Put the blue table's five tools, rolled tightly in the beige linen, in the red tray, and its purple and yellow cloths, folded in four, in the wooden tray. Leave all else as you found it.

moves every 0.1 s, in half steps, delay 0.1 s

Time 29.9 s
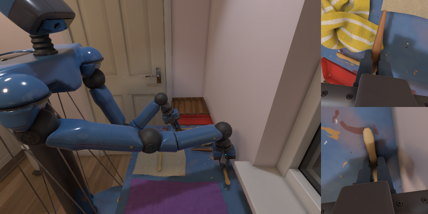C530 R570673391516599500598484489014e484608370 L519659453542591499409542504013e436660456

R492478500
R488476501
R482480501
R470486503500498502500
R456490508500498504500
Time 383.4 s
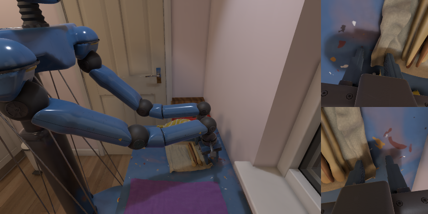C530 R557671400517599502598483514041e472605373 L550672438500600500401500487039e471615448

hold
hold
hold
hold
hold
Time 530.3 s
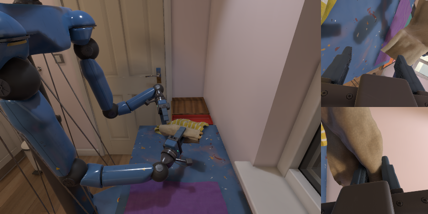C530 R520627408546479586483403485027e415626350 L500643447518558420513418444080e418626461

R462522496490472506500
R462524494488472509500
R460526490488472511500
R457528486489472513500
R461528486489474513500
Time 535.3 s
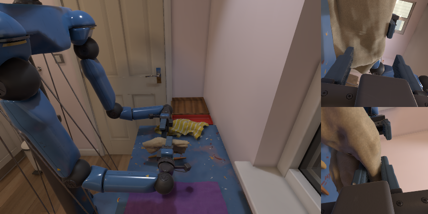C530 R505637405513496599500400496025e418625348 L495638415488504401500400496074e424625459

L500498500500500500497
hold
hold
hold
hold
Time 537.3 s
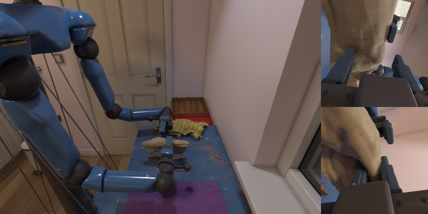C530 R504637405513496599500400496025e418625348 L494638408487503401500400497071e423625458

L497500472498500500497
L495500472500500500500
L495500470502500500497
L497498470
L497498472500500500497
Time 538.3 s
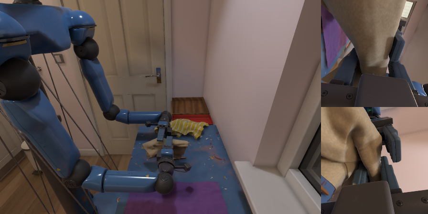C530 R504637405513496599500400496024e418625348 L493638394487504401500400496053e421626456

L500498500500500500497
hold
L500498500500500500497
hold
L498498500500500500497
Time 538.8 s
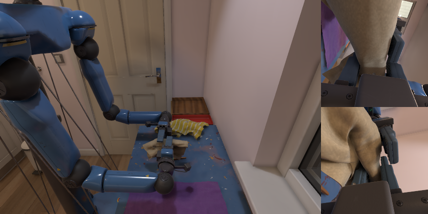C530 R504637405513496599500400496024e418625348 L493637394487504401500400496047e421625456

hold
L500500500500500500497
hold
L500498500500500500497
hold
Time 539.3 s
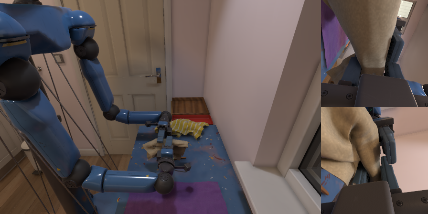C530 R504637405513496599500400496024e418625348 L493637394487504401500400496038e421626456

hold
L500500500500500500497
hold
L500500500500500498497
hold
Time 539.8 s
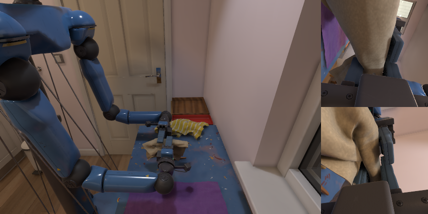C530 R504637405513496599500400496024e418625348 L493637394487504401500400496032e421625456

L498498500500500500497
hold
L500500500500500500497
L500500500
hold
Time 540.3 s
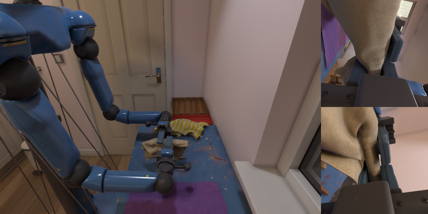C530 R504637405513496599500400496024e418625348 L493637394487504401500400496026e421626456

L500500500500500500497
hold
L500498500500500500497
hold
L500498500500500500497
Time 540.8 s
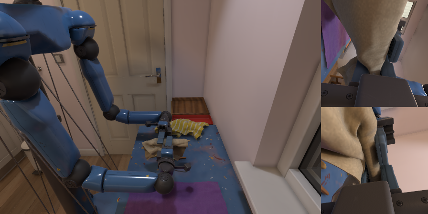C530 R504637405513496599500400496024e418625348 L493637394487504401500400496021e421626456

hold
hold
hold
L498500500
hold
hold
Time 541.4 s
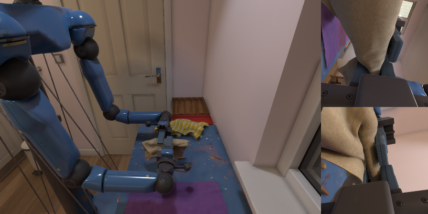C530 R504637405513496599500400496024e418625348 L493637394487504401500400496020e421626456

hold
hold
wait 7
R500498500500500500511
hold
R500496502500500498522
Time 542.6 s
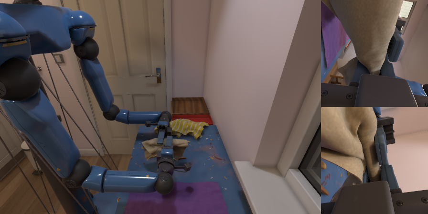C530 R505637405513496599500400496025e418625348 L493637394487504401500400496020e421626456

R500494502
R500496498
R498496492
R497496484
R497498472
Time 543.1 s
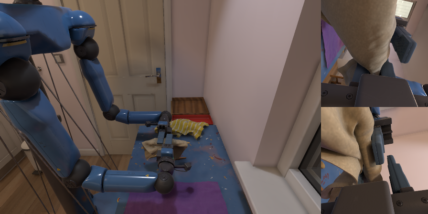C530 R504636403513496599499400496046e418625348 L493637394487504401500400496020e421626456

R494500462500500502503
R492500454
R492498448500500500504
R493498440
R494498450
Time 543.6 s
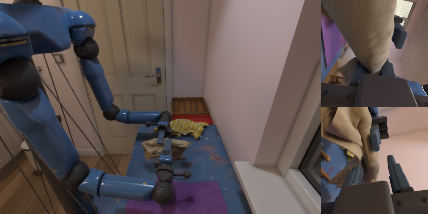C530 R503636389513496599500400496050e417625346 L493637394487504401500400496020e421626456

R497500476
hold
hold
hold
hold
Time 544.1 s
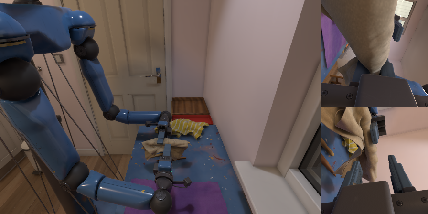C530 R502636386513496599500400496050e417625345 L493637394487504401500400496020e421626456

hold
hold
hold
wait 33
L503498526504496500500
L506498552510492500500
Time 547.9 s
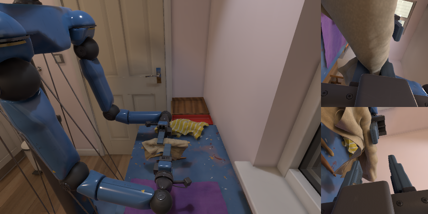C530 R502636386513496599500400496050e417625345 L493637395488504401500400496020e420626456

R498498500 L509500560512490499500
L507500558510490502500
L507498558510490502500
R506496500 L509500558512490499500
R530482505506512500500 L509500558512490499500
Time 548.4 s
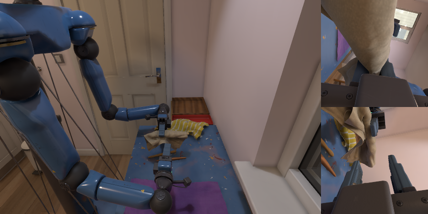C530 R502635386513496599500400496050e418625345 L495637411497515401501401485020e417626458

R554466510512522499500 L509500558512490499500
R562460509514526501500 L507500558510490500500
R564458505514528503503 L507498560510490502500
R562456501516528503500 L509498560512490501500
R560456497518526503500 L509498558512490499500
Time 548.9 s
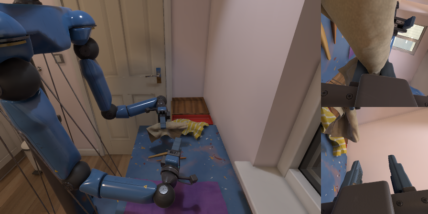C530 R517626388534486593499401485051e419625346 L497637428507526404504403475020e417626460

R558458493518526505500 L509500558512490499497
R556460492518526507500 L509500558512492499500
R554462490518526509500 L507500560512492499500
R550466490520524509500 L506500556510490502500
R547468486520524509500 L503498534
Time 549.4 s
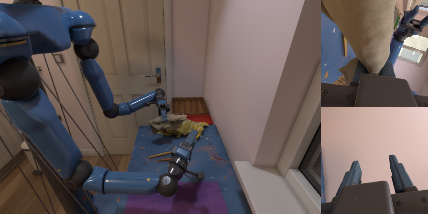C530 R533615386556473578500405468053e421625347 L499637445516536408507407464019e420625463

R547470484520524509503 L500498510
R543472482521522511500
R541476480521522513500
R539480478523522513500
R537482478523522513500
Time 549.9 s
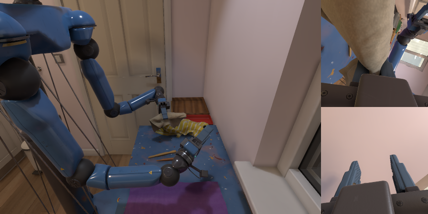C530 R546607381574467558501414449056e422624349 L500637447517538409508407463019e420625463

R535486480521520515500
R533490481523520515500
R529496479523518517500
R527500479521518517503
R525504481523518517500
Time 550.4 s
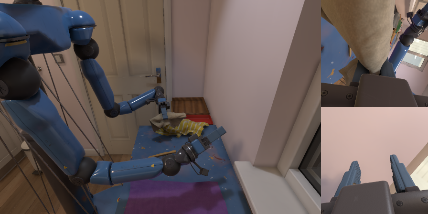C530 R555605375588469535502427432056e424624350 L500637447517537409508407463019e420625463

R521508483523518519500
R519512487523516521500
R517516487521516521500
R514520489521514521500
R512524491521514521500
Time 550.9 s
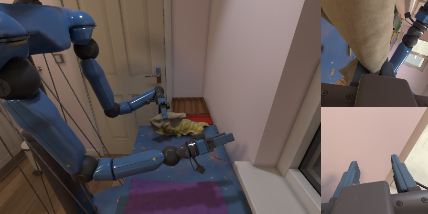C530 R561608371597481515502444418059e425624352 L500637447517537409508407463019e420625463

R508528494521514523500
R504532498521514525503
R500534502521512525500
R498536504519512525500
R494538508519512525500
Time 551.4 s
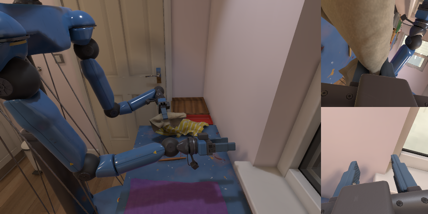C530 R563617370600503500501462407062e426623354 L500637447517537409508407463019e420625463

R490540510519510527500
R487542513519510527500
R483542517517510527500
R479542521515508529500
R475542523517508529503
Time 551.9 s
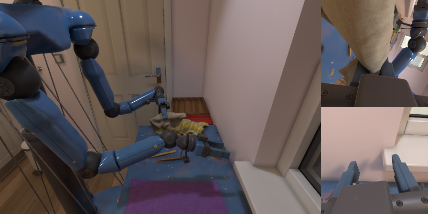C530 R558630375594532493499481402062e427623356 L500637447517537409508407463019e420625463

R471544525515506529500
R465544528513506531500
R461542530513506531500
R457540532513506531500
R453536534511504532500
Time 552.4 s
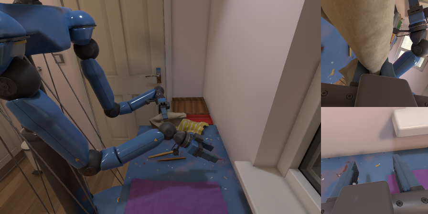C530 R550641382582557494497493400065e428622358 L500637447517537409508407463019e420625463

R450534536511502534500
R445534534509502534500
R441532535507502534503
R437528535507502534500
R435524535505502534500
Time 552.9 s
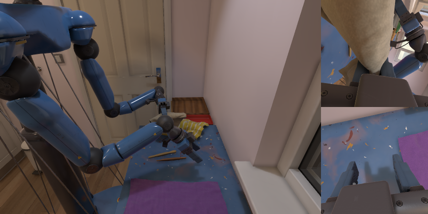C530 R534651392560580498495501400065e428622361 L500637447517537409508407463019e420625463

R431520535503500534500
R427516533503498534500
R425512531503498534500
R425508529501498534500
R423504527499496534500
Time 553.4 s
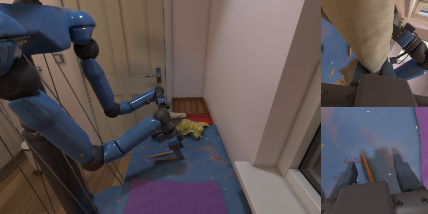C530 R512656402528596501495503400068e429621363 L500637447517537409508407463019e420625463

R421500523499496534503
R421496519497494534500
R427492517497494532500
R454494510499496520500
R486498503498498508503
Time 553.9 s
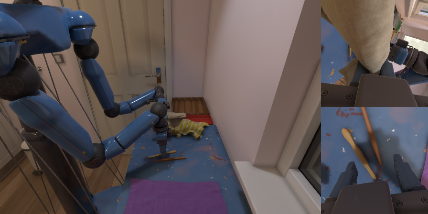C530 R493655407502600500499500400071e429621366 L500637447517537409508407463019e420625463

R498500500500500502500
hold
hold
hold
R512516505500494500503
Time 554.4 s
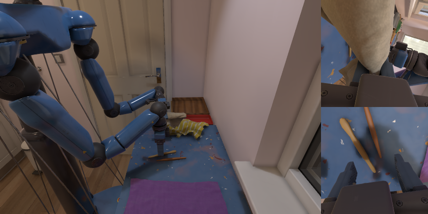C530 R493655407500600500499500400071e429621366 L500637447517537409508407463019e420625463

R523532513500486500506
R523536515500484500500
R521534515500484500503
R517530511500484498500
R510528506500486498500
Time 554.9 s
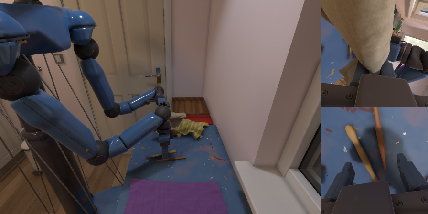C530 R498663411499600500512500401080e432619368 L500637447517537409508407463019e420625463

R506526504500492500500
R504526502
R502526500
R500524500
R500516500
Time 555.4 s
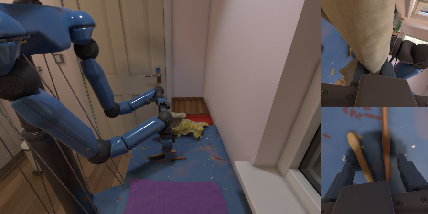C530 R500671411500600500517500402080e433619368 L500637447517537409508407463019e420625463

R500510500
R500506500
hold
hold
R500498500500500500497
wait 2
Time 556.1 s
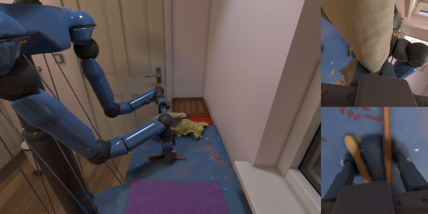C530 R500673411500600500517500402080e433619368 L500637447517537409508407463019e420625463

hold
R498500500500500500497
hold
R500500500500500500497
hold
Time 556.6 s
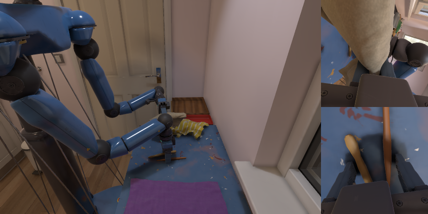C530 R500673411500600500517500402071e433619368 L500637447517537409508407463019e420625463

R500498500500500500497
hold
R500500500500500500497
hold
R500500500500500500497
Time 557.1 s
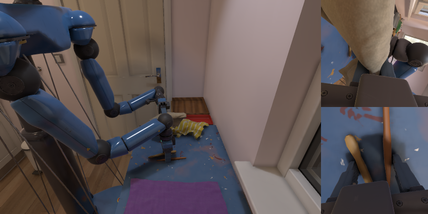C530 R500673411500600500517500402065e433619368 L500637447517537409508407463019e420625463

hold
R498498500500500500497
hold
R500500500500500500497
hold
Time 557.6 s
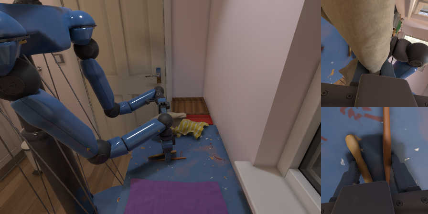C530 R500673411500600500517500402056e433619368 L500637447517537409508407463019e420625463

R500500500500500500497
hold
R500498500500500500497
hold
R500500500500500498497
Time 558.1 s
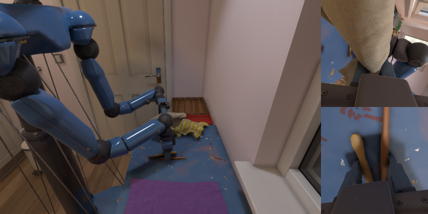C530 R500673411500600500517500402050e433619368 L500637447517537409508407463019e420625463

hold
R498500498500500500497
hold
R500498500500500500497
hold
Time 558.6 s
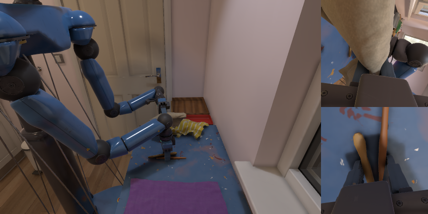C530 R500673411500600500517500402041e432619368 L500637447517537409508407463019e420625463

hold
R500500500500500500497
hold
R500500500500500500497
hold
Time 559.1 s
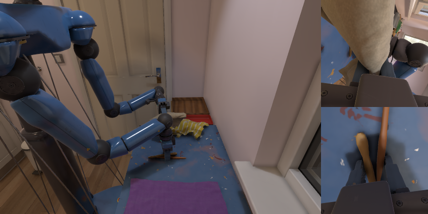C530 R500673411500600500517500402035e433619368 L500637447517537409508407463019e420625463

R498498500500500500497
hold
R500500500500500500497
hold
hold
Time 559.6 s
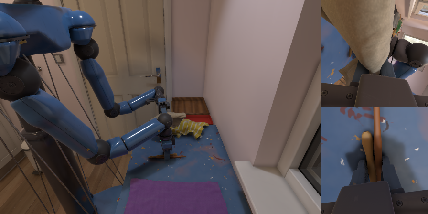C530 R500673411500600500517500402029e433619368 L500637447517537409508407463019e420625463

R500500500500500500497
hold
R498498500500500500497
hold
R500500500500500500497
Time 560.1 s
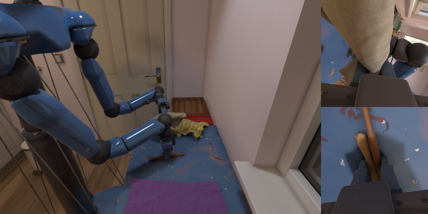C530 R500673411500600500517500402025e432619368 L500637447517537409508407463019e420625463

hold
hold
hold
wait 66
R498492500
R496486500
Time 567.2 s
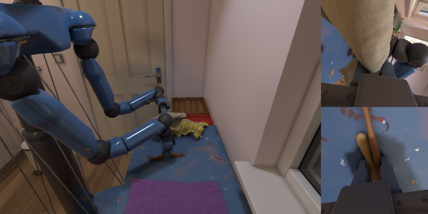C530 R500672411500600500517500401025e433619368 L500637447517537409508407463019e420625463

R496488500
R494492500500496500500
R488494501500484500500
R484496501500472500500
R478498501500466500500
